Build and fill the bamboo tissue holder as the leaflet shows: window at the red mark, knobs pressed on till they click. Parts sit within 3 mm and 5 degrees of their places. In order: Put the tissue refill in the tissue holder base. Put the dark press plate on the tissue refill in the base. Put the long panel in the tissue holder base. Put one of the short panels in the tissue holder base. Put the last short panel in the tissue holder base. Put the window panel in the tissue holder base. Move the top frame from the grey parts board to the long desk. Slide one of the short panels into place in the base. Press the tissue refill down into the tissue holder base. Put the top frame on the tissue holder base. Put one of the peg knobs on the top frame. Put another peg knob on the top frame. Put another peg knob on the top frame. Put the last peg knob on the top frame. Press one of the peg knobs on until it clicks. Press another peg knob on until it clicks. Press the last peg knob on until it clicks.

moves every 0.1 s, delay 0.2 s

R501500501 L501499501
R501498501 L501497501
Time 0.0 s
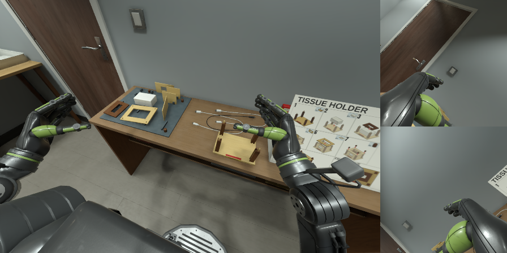C546 R541559317426494567567477571096t515488623i521606624m504606625r487607622l472604602e579629226 L420563323574500567564532430096t515512623i521394624m504394625r487393622l472396602e412608209 E521546

R501491501e500491500 L501490501e500491500
R502482501e500482499 L502482501e501482500
R502476501e500477501 L502476501e499476500
R501474501e501477505 L502473501e495474499
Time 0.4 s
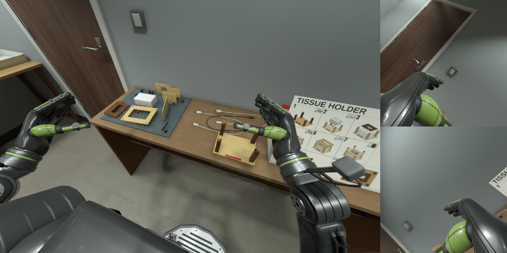C546 R541558317426494567567477571096t515488623i521606624m504606625r487607622l472604602e579630226 L420563323574499567564532430096t515512623i521394624m504394625r487393622l472396602e412609209 E521546

R501475500e500478504 L501474500e496475499
R501479500e500479500 L501478500e500479500
R501481501e500480499 L501480501e502481500
R501482501e500480497 L501481501e503482501
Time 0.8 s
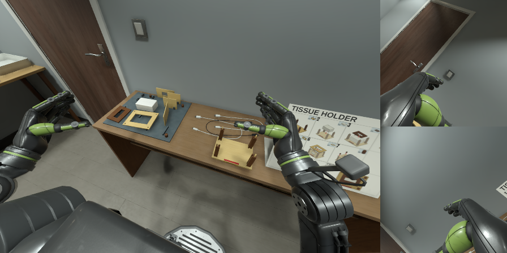C546 R541557317426494567567477571096t515488623i521606624m504606625r487607622l472604602e580630228 L420561323574500567564532430096t515512623i521394624m504394625r487393622l472396602e410607209 E521546

R502487501e499482493 L501487501e507487501
R502495500e499491494 Le506495501
Re500498498
R501500500 L501499500
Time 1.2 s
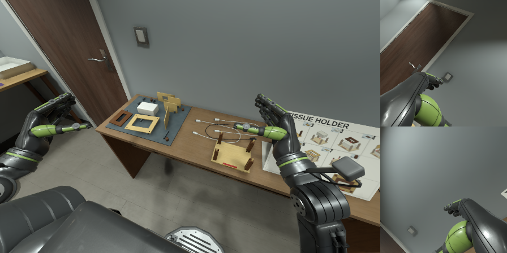C546 R541559317426494567567477571096t515488623i521606624m504606625r487607622l472604602e579630226 L420563323574500567564532430096t515512623i521394624m504394625r487393622l472396602e412608209 E521546

hold
hold
hold
B501504500
B503510501
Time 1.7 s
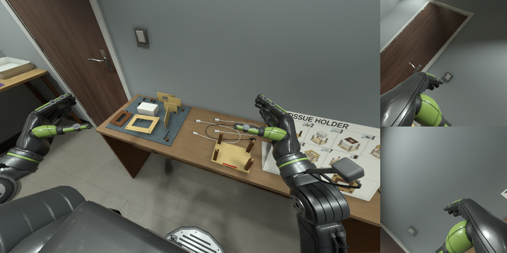C546 R541559317426494567567477571096t515488623i521606624m504606625r487607622l472604602e580629226 L420563323574499567564532430096t515512623i521394624m504394625r487393622l472396602e412608209 E521546

B504517502
B506523503
B507528504
L499500502 B509534505
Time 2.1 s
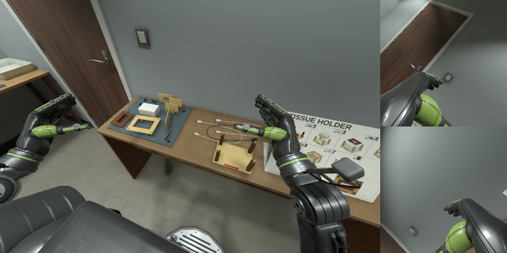C546 R541559317426493567567477571096t515488623i521606624m504606625r487607622l472604602e578629226 L419563323574500567564532430096t515512623i521394624m504394625r487393622l472396602e411608210 E521546

B510539505
B511544505
B512549506
B514553507
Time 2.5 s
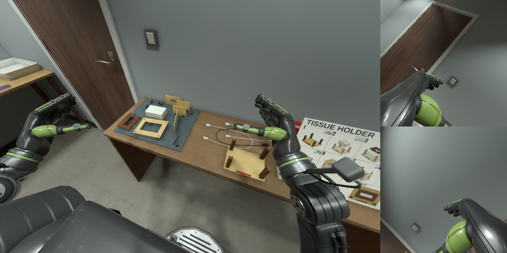C546 R541559317426493567567477571096t515488623i521606624m504606625r487607622l472604602e579629226 L420563323574500567564532430096t515512623i521394624m504394625r487393622l472396602e412608209 E521546

B515557507
B515560507
B515562507
B516564508
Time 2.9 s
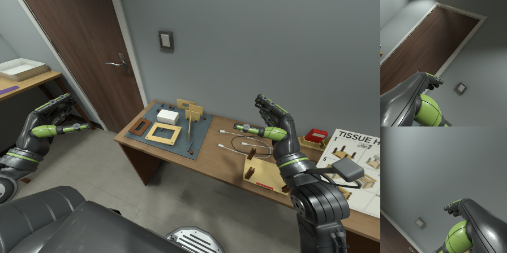C546 R541559317426494567567477571096t515488623i521606624m504606625r487607622l472604602e579629226 L420563323574500567564532430096t515512623i521394624m504394625r487393622l472396602e412608209 E521546

B517566508
B517567508
B517567508
B517567509
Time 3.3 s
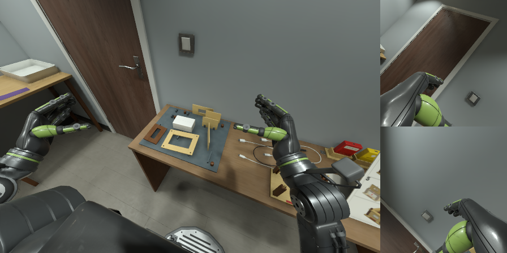C546 R541559317426494567567477571096t515488623i521606624m504606625r487607622l472604602e579629226 L420563323574500567564532430096t515512623i521394624m504394625r487393622l472396602e412608209 E521546

B516565509
B516563508
B516562507
B515559507
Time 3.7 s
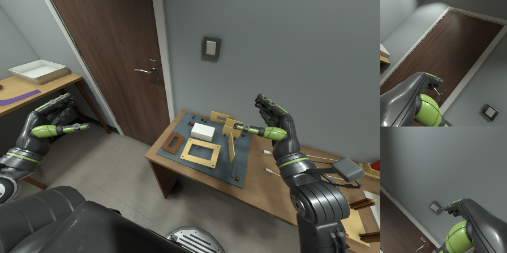C546 R541559317426494567567477571096t515488623i521606624m504606625r487607622l472604602e580629225 L420563323574500567564532430096t515512623i521394624m504394625r487393622l472396602e412608209 E521546

B514555507
B513552507
B512548506
B511543505
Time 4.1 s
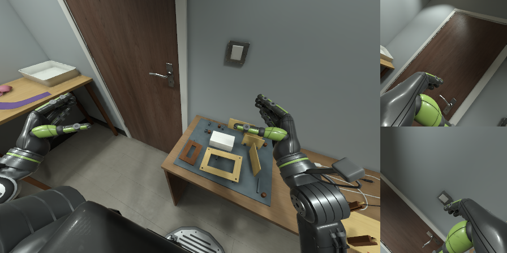C546 R541559317426494567567477571096t515488623i521606624m504606625r487607622l472604602e580629225 L420563323574500567564532430096t515512623i521394624m504394625r487393622l472396602e413608209 E521546

B510538504
B508532504
B506527504
B505521503
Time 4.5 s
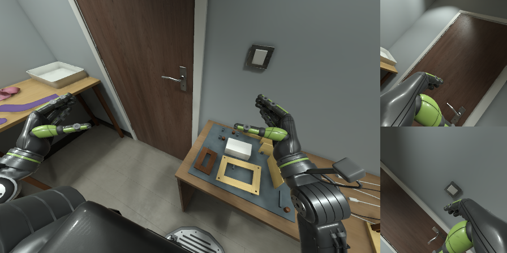C546 R542559317426494567567477571096t515488623i521606624m504606625r487607622l472604602e580629225 L420563323574499567564532430096t515512623i521394624m504394625r487393622l472396602e413608208 E521546

B504515502
B502508501
hold
hold
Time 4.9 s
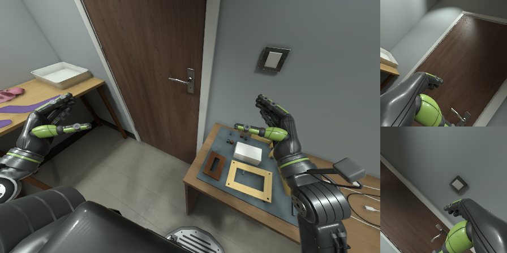C546 R542559317426494567567477571096t515488623i521606624m504606625r487607622l472604602e581629225 L420563323574499567564532430096t515512623i521394624m504394625r487393622l472396602e413608208 E521546

hold
hold
hold
hold
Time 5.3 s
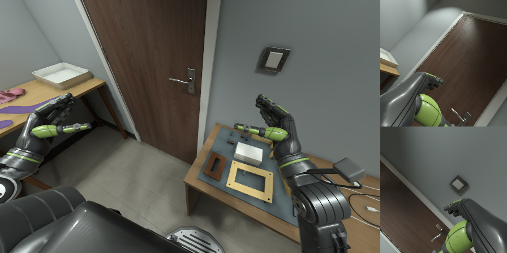C546 R541559317426494567567477571096t515488623i521606624m504606625r487607622l472604602e579629226 L420563323574500567564532430096t515512623i521394624m504394625r487393622l472396602e412608209 E521546

hold
hold
hold
E488500
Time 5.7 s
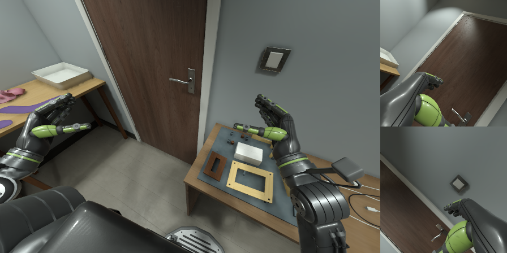C546 R541559317426494567567477571096t515488623i521606624m504606625r487607622l472604602e580629226 L420563323574499567564532430096t515512623i521394624m504394625r487393622l472396602e412608209 E521546

E463500
E430499
E397499
E373499
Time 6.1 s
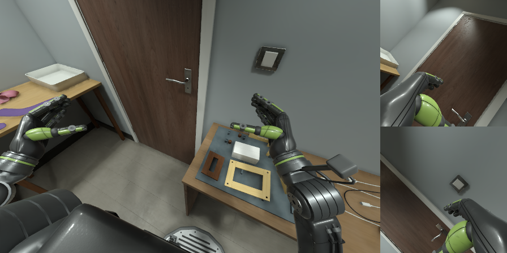C546 R537559319423494564563477574096t515488623i521606624m504606625r487607622l472604602e579629229 L415563319571499571567532433096t515512623i521394624m504394625r487393622l472396602e413608205 E519546

E360499
E359499
E372499
E397499
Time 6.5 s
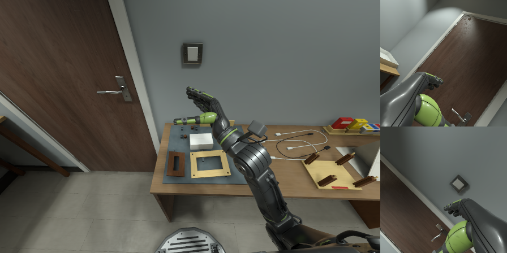C546 R490559326402494520521477595096t515488623i521606624m504606625r487607622l472604602e570629267 L382563269529499596591532472096t515512623i521394624m504394625r487393622l472396602e434608166 E491545

E432500
hold
hold
hold
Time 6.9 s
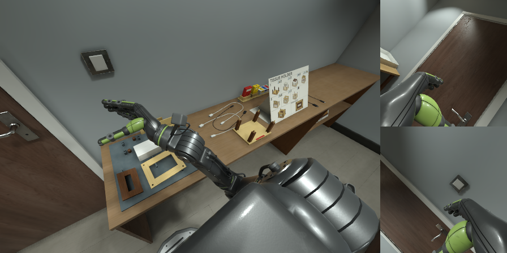C546 R446559310404494472474477594096t515488623i521606624m504606625r487607622l472604602e544629294 L377563209481499598593532518096t515512623i521394624m504394625r487393622l472396602e471608143 E463545

hold
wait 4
Ri501500500r500489501l500498501
Ri502500500m501500500r500458494l502476507
Ri502500500m502500500r502437467l506446496
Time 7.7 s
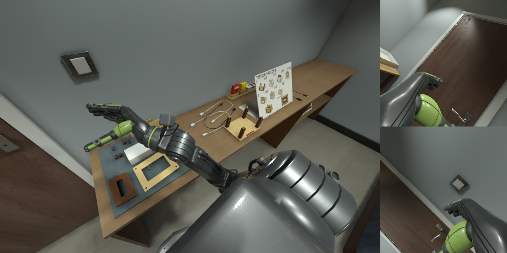C546 R442559307406494468470477593096t515488623i521606624m504606625r487607622l472604602e540629296 L378563203476499597592532523096t515512623i521394624m504394625r487393622l472396602e475608142 E460545

Rm502500500r503449447l507439468
Rr502477457l505461455
Rl501489465
Rr500500496l500501484
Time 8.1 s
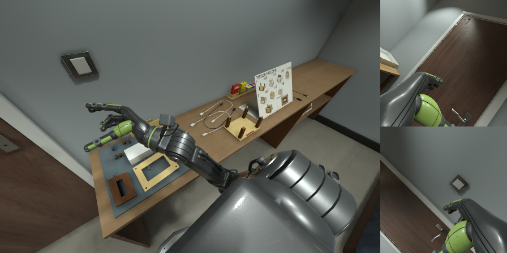C546 R442559307406494468470477593096t515488623i523605624m506606625r489543591l477550598e540629296 L378563203476499597592532523096t515512623i521394624m504394625r487393622l472396602e475608142 E460545

Rr500500498l500501494
R499501502500500499500r500500495l501500497
R495506505501501497500r500500498
R487514511503503493500r500500498e493499502
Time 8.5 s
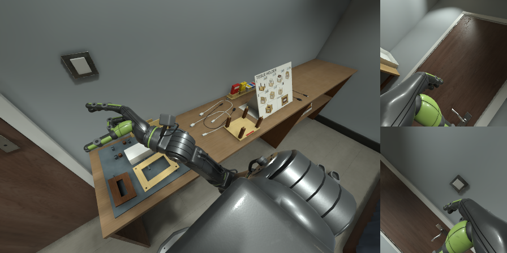C546 R442559307406494468470477593096t515488623i523606624m506606625r490540570l478539561e540629296 L378563203476499597592532523096t515512623i521394624m504394625r487393622l472396602e475608142 E460545

R479523518506505487500r500501499e487498504
R473533524508507481500e482497507
R470542528509508476500e479495509
R469549531511507472500e475493510
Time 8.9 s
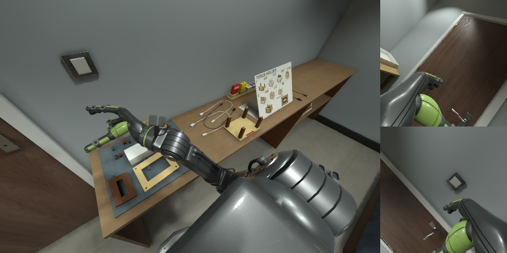C546 R436566311404506472471476593096t515488623i523606624m506606625r490540567l479539560e537629298 L378563203476499597592532523096t515512623i521394624m504394625r487393622l472396602e475608142 E460545

R470555533513506467500e472491511
R474558533514505463500e469488512
R481558532514504460500e468486512
R488555530514502458500e467484512
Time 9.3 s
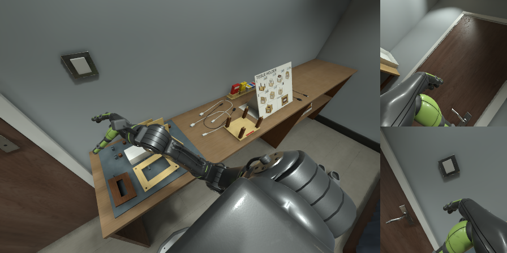C546 R423588324413547486470473592096t515488623i523606624m506606625r490540567l479539560e527626302 L378563203476500597592532523096t515512623i521394624m504394625r487393622l472396602e475608142 E460545

R496549527513500457500e467482512
R504542524511499457500e468480511
R511533521509498458500e470479509
R516523518507497460500e473479508
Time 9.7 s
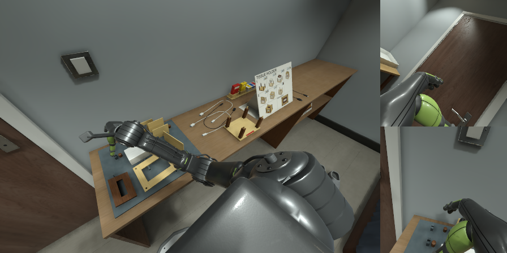C546 R419613338457590502457477588096t515488623i523606624m506606625r490540567l479539560e514619307 L378563203476500597592532523096t515512623i521394624m504394625r487393622l472396602e475608141 E460545

R518514514505497464500e476480507
R519507511503498468500e479482505
R517502509502498473500e483484503
R514499506501499479500e487487503
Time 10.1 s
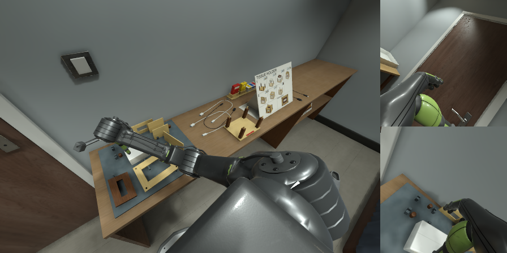C546 R427625346514598512446498584096t515488623i523606624m506606625r490540566l479539560e503611311 L378563203476500597592532523096t515512623i521394624m504394625r487393622l472396602e475608141 E460545

R510498503501499486500e491491502
R507498502500500492500
R503498501500500497500
hold
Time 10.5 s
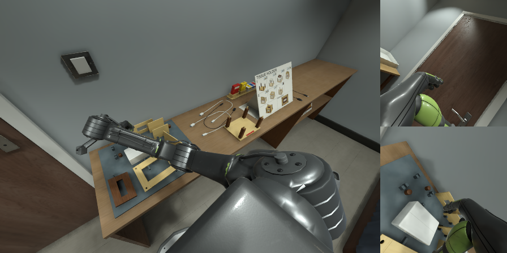C546 R434626348545588514447514583096t515488623i523606624m506606625r490540566l479539560e497605312 L378563203476500597592532523096t515512623i521394624m504394625r487393622l472396602e476608141 E460545

hold
R501500501
R501501501t500504501i500497501m500496500
R501510501502498502500t500508502i500493502r500500499l500500499
R500521500505496504500t500503501i500497501
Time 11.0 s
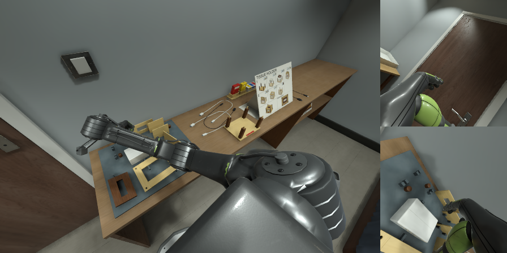C546 R435625349547587514447515583096t515488623i523606624m506606625r490540566l479539560e496604312 L378563203476500597592532522096t515512623i521394624m504394625r487393622l472396602e475608141 E460545

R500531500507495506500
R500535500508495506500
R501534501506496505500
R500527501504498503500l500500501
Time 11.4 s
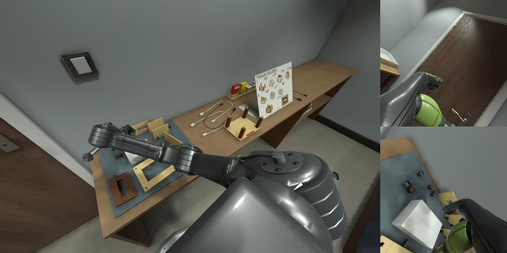C546 R434633349542588521443507582095t515492624i523602626m506603625r490540566l479539559e501610311 L378563203476500597592532522096t515512623i521394624m504394625r487393622l472396602e475608141 E460545

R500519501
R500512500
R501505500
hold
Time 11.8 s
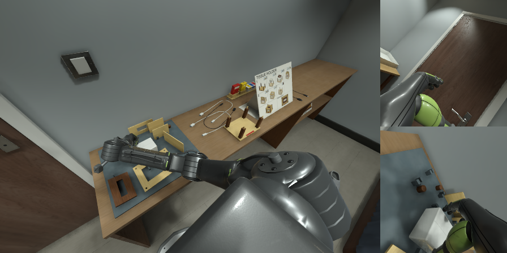C546 R434646350537588529440500580095t515492624i523602625m506602625r490540566l478539560e506615308 L378563203476500597592532523096t515512623i521394624m504394625r487393622l472396602e475608141 E460545

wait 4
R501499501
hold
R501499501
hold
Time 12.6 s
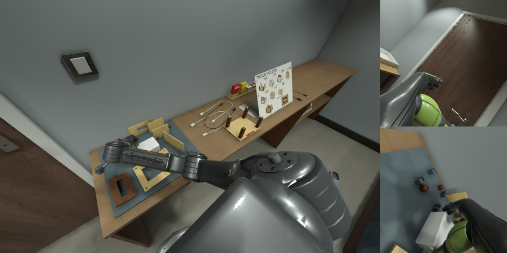C546 R434647350537588529440500580096t515492624i523602625m506602625r490540566l478539560e506615308 L378563203476500597592532522096t515512623i521394624m504394625r487393622l472396602e475608141 E460545

hold
R501486501
R503474502
R510469506
R518474509
R520487510499500501500
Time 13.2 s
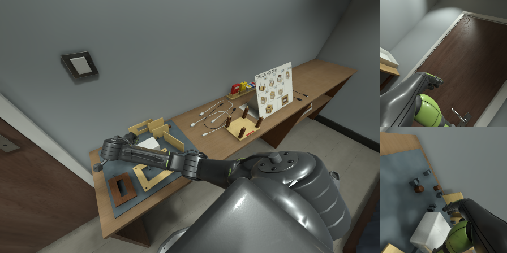C546 R434641350537588529440499580096t515492624i523602625m506602625r490540566l478539560e506614309 L378563203476500597592532523096t515512623i521394624m504394625r487393622l472396602e475608141 E460545

R517502509
R510505506
R504502502
hold
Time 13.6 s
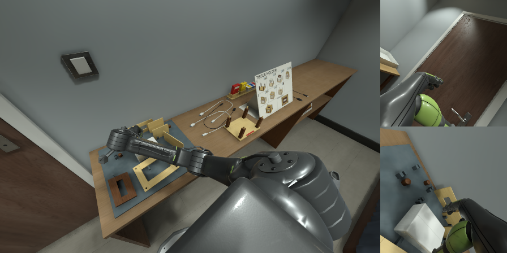C546 R442636354536589528440499580096t515492624i523602625m506602625r490540566l478539560e512615312 L378563203476500597592532522096t515512623i521394624m504394625r487393622l472396602e475608141 E460545

hold
R500512501501500499500
R500524501
R500526500e504504497
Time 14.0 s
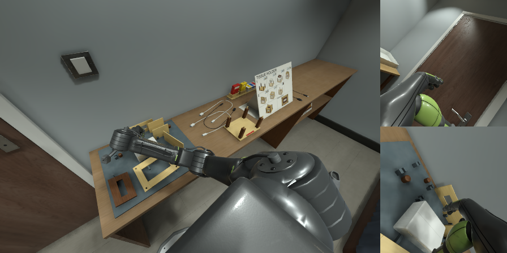C546 R443636354536589528440499580096t515492624i523602625m506602625r490540566l478539560e513615312 L378563203476500597592532523096t515512623i521394624m504394625r487393622l472396602e475608141 E460545

R500519500
R501510501
hold
hold
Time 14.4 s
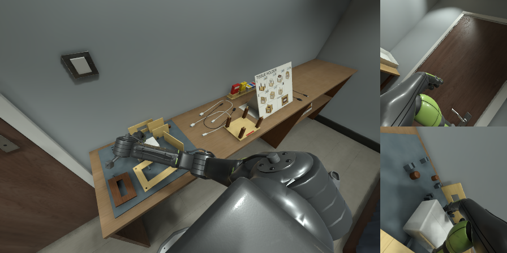C546 R442646354537588529440499580096t515492624i523602625m506602625r490540566l478539560e514617311 L378563203476500597592532523096t515512623i521394624m504394625r487393622l472396602e475608141 E460545

hold
Rt500505500i500496500m500495500
hold
Rt500504500i501496500m500495500
Rt500504500i501496500m500495500
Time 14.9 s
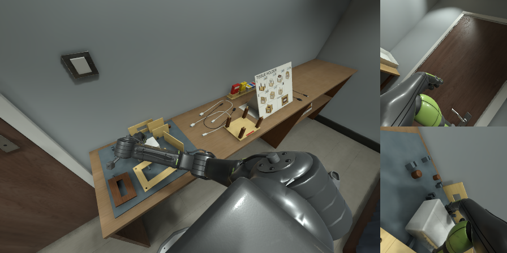C546 R442647354537588529440499580090t515495625i523599626m506600625r490540566l478539560e514617311 L378563203476500597592532522096t515512623i521394624m504394625r487393622l472396602e475608141 E460545

Rt500505500i500496500m500495500
Ri500496500m500495500
Rt500504500i500496500m500495500
Rt500504500i500496500m500495500
